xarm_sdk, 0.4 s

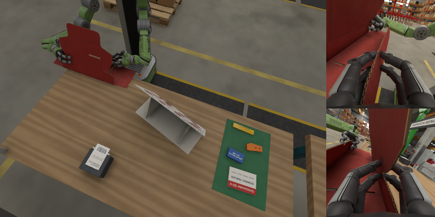R 638 -100 883, 23 97 3, 88 -22 42, 0, tips 19 -3 144, 18 9 147, -18 10 144, -18 -4 145. L 514 142 857, 17 -95 -25, -97 -21 15, 0, tips 18 3 145, 18 -9 146, -18 -8 146, -18 4 145. Base. Camera 1162 740 1716, -43 -12 -89, -36 93 4
right.set_servo_cartesian([638.0, -99.5, 882.5, 85.5, -65.1, 170.8])
right.set_gripper_position(0)
right.move_thumb(18.6, -3.2, 144.3)
right.move_index(18.4, 8.6, 146.9)
right.move_middle(-18.4, 9.6, 143.6)
right.move_ring(-18.4, -3.8, 144.9)
left.set_servo_cartesian([514.3, 141.9, 857.5, 149.6, -73.0, -48.6])
left.set_gripper_position(0)
left.move_thumb(18.5, 2.9, 145.1)
left.move_index(18.4, -9.1, 146.3)
left.move_middle(-18.4, -8.0, 146.5)
left.move_ring(-18.4, 4.5, 144.7)
base.move(0.0, 0.0, 0.0)

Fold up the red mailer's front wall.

right.set_servo_cartesian([666.2, -97.6, 888.7, 118.4, -84.5, 134.2])
right.move_thumb(18.4, 11.6, 136.9)
right.move_index(18.4, -32.9, 116.0)
right.move_middle(-18.4, -17.2, 125.7)
right.move_ring(-18.4, 23.3, 127.8)
left.set_servo_cartesian([535.1, 140.2, 848.1, 129.7, -53.2, -28.2])
left.move_thumb(18.4, -21.5, 129.3)
left.move_index(18.4, 25.1, 124.7)
left.move_middle(-18.4, 27.0, 121.4)
left.move_ring(-18.4, -23.3, 126.8)
base.move(0.1, 0.0, 0.0)
